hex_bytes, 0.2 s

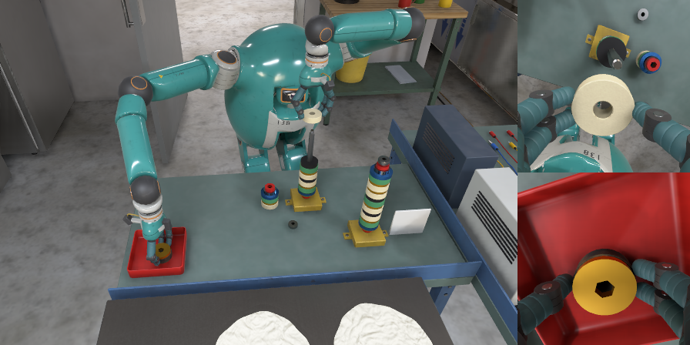R -284 887 722, -1 100 0, 14 0 99, 52, tips 0 -35 146, 12 33 147, -12 35 147. L 148 592 983, 0 100 0, -93 0 -36, 48, tips 0 33 145, 12 -32 146, -12 -32 147. Base. Camera 913, 0 64 77, 100 1 0

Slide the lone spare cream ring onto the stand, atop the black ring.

80080080080080080087F8007DB7FF800825800800815800800800800800800800BCF800800800800800800800800800800800800
